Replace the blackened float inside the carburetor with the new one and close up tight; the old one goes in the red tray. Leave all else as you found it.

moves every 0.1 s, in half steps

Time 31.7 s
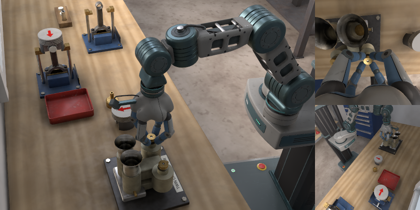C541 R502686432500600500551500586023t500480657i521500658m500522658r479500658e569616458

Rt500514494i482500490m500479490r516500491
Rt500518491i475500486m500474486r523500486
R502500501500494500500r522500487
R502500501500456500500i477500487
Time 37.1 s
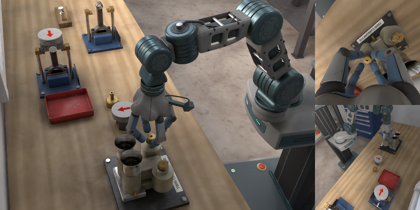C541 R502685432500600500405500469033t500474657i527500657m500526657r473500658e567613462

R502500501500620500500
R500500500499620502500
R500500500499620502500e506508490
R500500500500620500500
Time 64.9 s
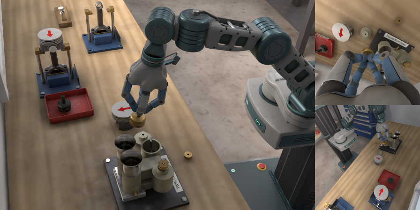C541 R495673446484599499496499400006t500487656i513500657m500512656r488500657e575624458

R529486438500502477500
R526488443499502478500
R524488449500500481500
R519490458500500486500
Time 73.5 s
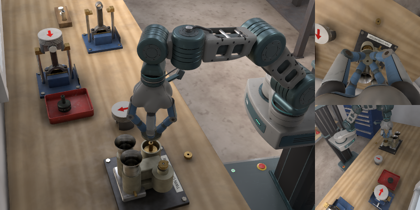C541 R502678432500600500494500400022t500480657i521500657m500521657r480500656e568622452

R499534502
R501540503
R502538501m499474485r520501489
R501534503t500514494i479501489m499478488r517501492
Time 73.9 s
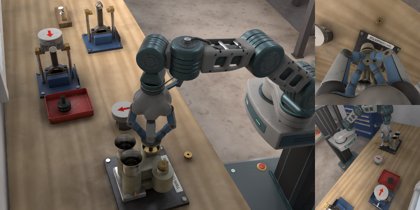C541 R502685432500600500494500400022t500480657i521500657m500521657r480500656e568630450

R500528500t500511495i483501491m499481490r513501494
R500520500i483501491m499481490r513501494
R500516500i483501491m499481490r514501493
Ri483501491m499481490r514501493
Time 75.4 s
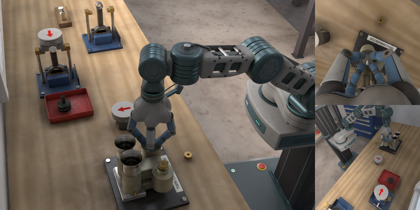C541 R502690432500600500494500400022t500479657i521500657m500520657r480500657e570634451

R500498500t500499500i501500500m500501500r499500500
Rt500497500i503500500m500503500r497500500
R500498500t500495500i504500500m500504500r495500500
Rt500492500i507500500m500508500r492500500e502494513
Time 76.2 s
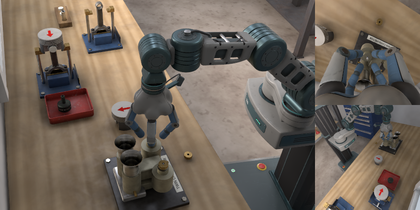C541 R503682433500600500498500400040t500470657i529500658m500530658r471500657e570626453

R561470519500454500500e565478517
R579492521500440500500
R573508522500438500500
R563522523499438497500
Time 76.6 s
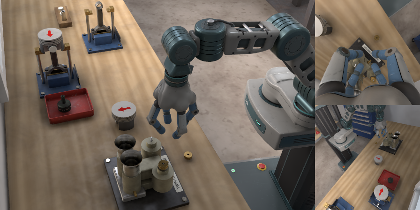C541 R518682438499600500539500408040t500470657i529500658m500530658r471500657e585621458

R558530520501438498500
R550542514500438500500e546504517
R543552515500438500500e538498514
R532562513500440500500e524486508
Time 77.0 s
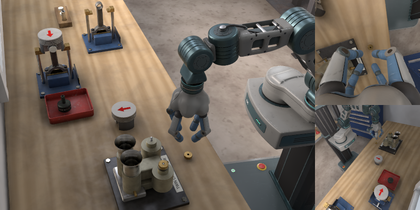C541 R528691441500600499576500435040t500470657i529500658m500530658r471500657e596619462

R521570508502444501500e513490501
R512564503502454501500e499500497
R508550503500468500500e495496497
R502528501500484500500
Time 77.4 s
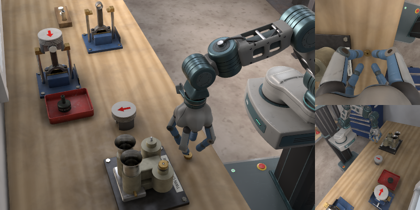C541 R530704442500600500592500461040t500470657i529500658m500530658r471500657e596617462

R498510499
hold
hold
R500526500
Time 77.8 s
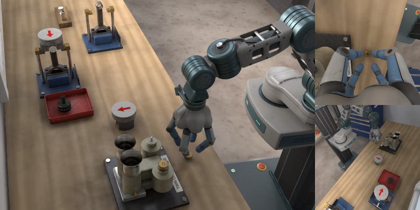C541 R530705441500600500592500461040t500470657i529500658m500530658r471500657e596617462

R500550500
R500552500
R500536500
R502518501
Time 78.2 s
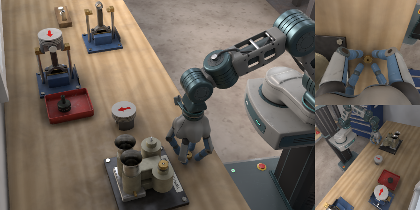C541 R530714441500600500592500461040t500470657i529500658m500530658r471500657e594620461

hold
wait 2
Rt500505500i495500500m500495500r504500501
hold
Rt500505500i495500500m500495500r504500500
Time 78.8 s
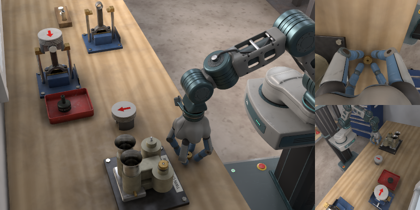C541 R530714442500600500592500461033t500474658i526500658m500526658r473500658e594620461

Rt500505500i495500500m500494500r506500500
Rt500505500i495500500m500495500r506500500
Rt500505500i495500500m500494500r505500500
Rt500505500i495500500m500494500r506500500
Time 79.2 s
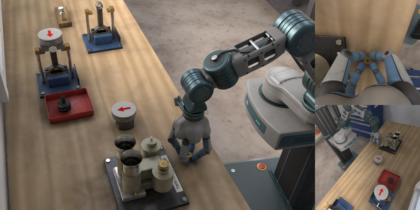C541 R530714442500600500592500461023t500479658i521500658m500521658r479500658e594620461

Rt500500499i499500500m500499500r506500500
Rt500504498i493500497m500493497r506500497
Rt500511495i484500492m500484492r514500492
Rt500516492i476500486m500476486r522500486
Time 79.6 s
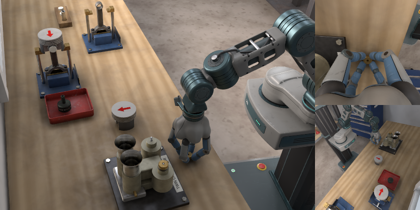C541 R530714442500600500592500461020t500481657i520500658m500520658r481500658e594620461

Rt500516491i475500485m500475485r523500486
R498482499t500515492i476500486r522500487
R497450501500496500500m500476486
R492422497500490500500
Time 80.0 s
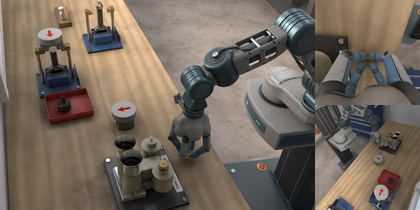C541 R530710442500600500593500462018t500482657i519500657m500519657r482500657e595618461

R483408494500484500500
R467410489500480500500
R452416487500478500500e467508489
R436428482501478498500
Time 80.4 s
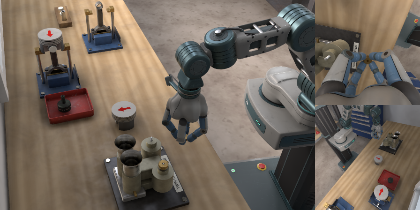C541 R524691439499600500597501475018t500482657i519500657m500519657r482500657e593617460

R426442475501478498500
R420460474498480499500
R425470477498482499500
R440484484500486500500
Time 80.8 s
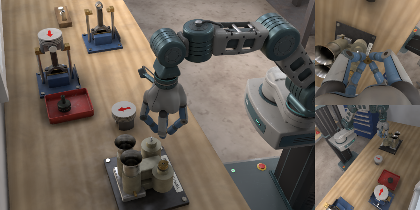C541 R508680434500600500599500490018t500482657i519500657m500519657r482500657e576621457

R455500486500492500500
R473508490500496500500e475480506
R488506497499498502500
hold
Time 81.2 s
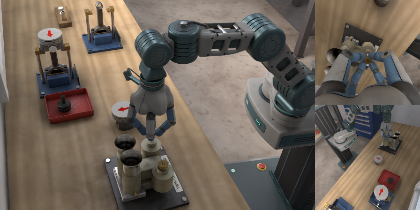C541 R501681432500600500600500494018t500482657i519500657m500519657r482500657e569620456

hold
hold
R502508501
R503514499
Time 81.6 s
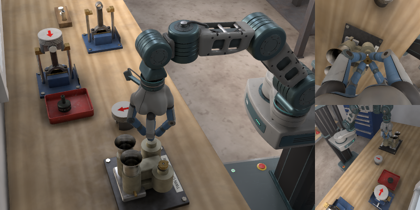C541 R502681432500600500600500494018t500482657i519500657m500519657r482500657e570620457

R503518499
R500518500
R500514500
R501512498500508500500
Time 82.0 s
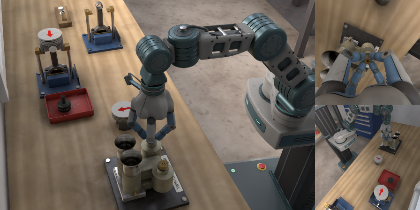C541 R502685432500600500600500494018t500482657i519500657m500519657r482500657e570621456

R500508500500546500500
R503502499500586500500
R503502499500608500500e500508496
R503502499500614500500
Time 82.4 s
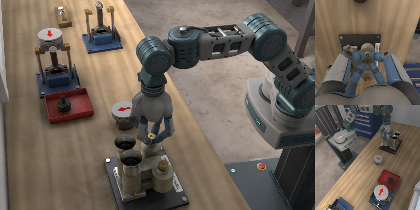C541 R502686432500600500584500445018t500481657i519500657m500519657r482500657e570621456

R503502499500614500500
R501502498500614500500
R501502498498614499500t500514493m501476486
R503502499498612499500e500512500
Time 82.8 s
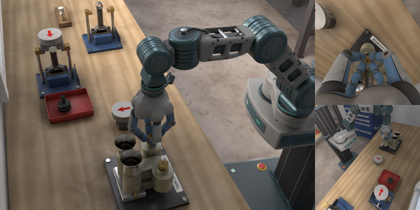C541 R502686432499600500516500401018t500481657i519500657m500518657r482500657e570622456

R503502499501612498500m501476486
R503502499501614498500m501476486
R501502498500614500500m501476486
R504502498500612500500m501476486
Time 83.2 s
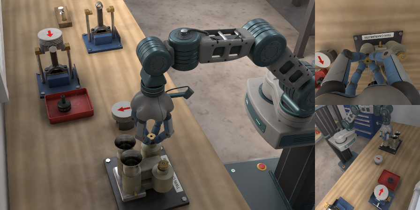C541 R502686432500600500438500421018t500481657i519500657m500519657r482500657e570624455

R502502497500612500500m501476486e500504500
R502502497498612499500m501476486
R501502498498612499500m501476486
R501502498500614500500m501476486e503530488
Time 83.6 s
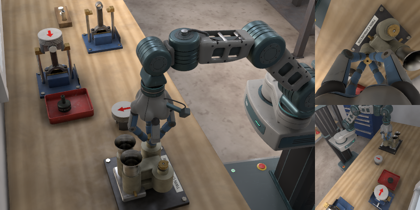C541 R502686432500600500400500492018t500481657i519500657m500519657r482500657e570626455

R501502498500614500500m501476486
R502502497500612500500m501476486
R502502497500612500500m501476486
R502502497500612500500m501476486
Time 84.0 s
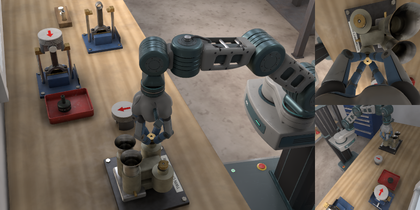C541 R502686432500600500426500568018t500481657i519500657m500519657r482500657e570629451

R502502497500612500500m501476486
R501502498500612500500m501476485
R501502498500612500500m501476486
R501502498500614500500m501476486
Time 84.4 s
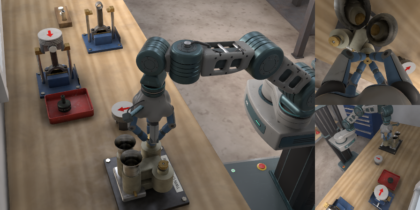C541 R502686432499600500499500600018t500481657i519500657m500519657r482500657e568630449

R501502498500614500500m501476486
R501502498500604500500m501476486
R501502498498566499500m501476486
R501502498499526497500m501476486
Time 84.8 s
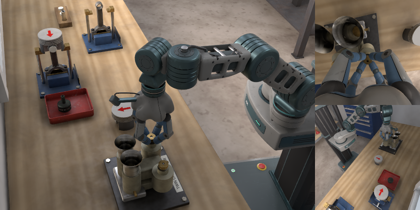C541 R502686432499600500563501577018t500481657i519500657m500519657r482500657e565630447

Rm502476486
Rm502476486
Rt500511495i482500491m501481490r517500491
Rt500504498i494500497m500494497r506500497
R501500498t500499500i501500500m500501500r499500500
R501498498t500497500i503500500m500503500r497500500
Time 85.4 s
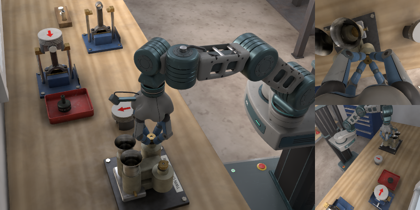C541 R502686432500600500565500576020t500480657i521500657m500520657r481500657e564629447

Rt500495500i504500500m500505500r495500500
R500496500t500494500i505500500m500506500r493500500
R500494500500492500500i504500500
R499496502500454500500i502500500r497500500e515494507
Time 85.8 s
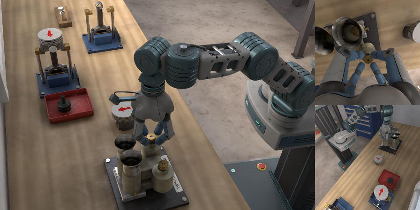C541 R502685432500600500564500577032t500474657i526500658m500526658r475500657e564629447

R500498500499412502500m500501500
R502498501499390502500
R499500502500386500500
R497500501500386500500
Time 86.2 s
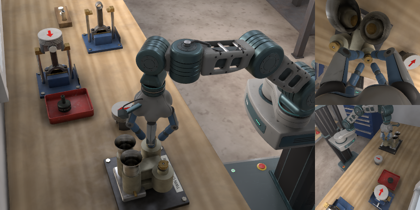C541 R502685432500600500496500600034t500473657i526500658m500527658r474500657e568628449

R500498500500388500500
R500498500499388502500
R499500502498388499500
R500500500500388500500
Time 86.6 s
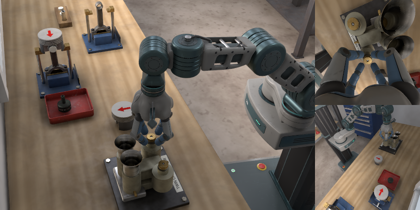C541 R502685432500600500423500564034t500473657i526500658m500527658r474500657e570628452

R500498500500388500500
R500496500500386500500
R499498502498386499500
R497500501500388500500e485524517
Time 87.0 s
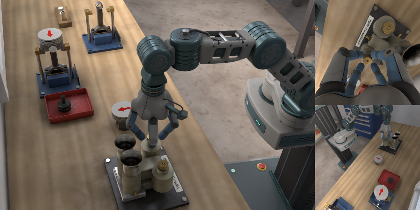C541 R502685432500600500401500485034t500473657i526500658m500527658r474500657e570625455

R500500500500388500500
R501502503500388500500
R499502502498388499500
R499502502500388500500
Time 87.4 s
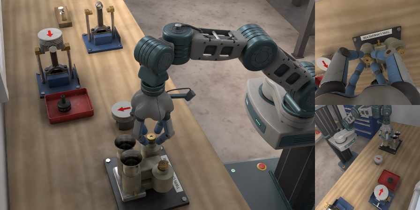C541 R502685432500600500445500417034t500473657i526500658m500527658r474500657e566629458

R501500498500386500500
R501500498501386498500
R499500502499388497500
R499502502498388499500
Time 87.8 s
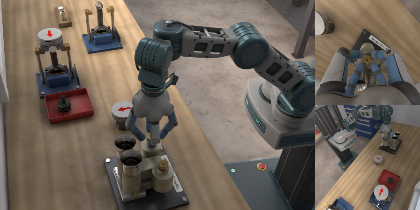C541 R502685432500600501525501403034t500473657i526500658m500527658r474500657e561629460

R500502500498388499500
R502504501500388500500
R501506503501388498500e486502503
R499506502501388498500e496504500
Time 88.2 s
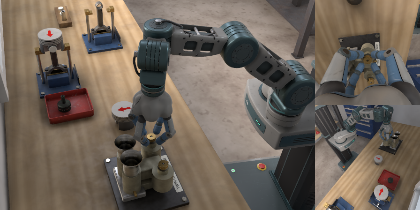C541 R502686432500600500589500454034t500473657i526500658m500527658r474500657e556629461

R501504498500394500500e501504498
R500502500500432500500
hold
hold
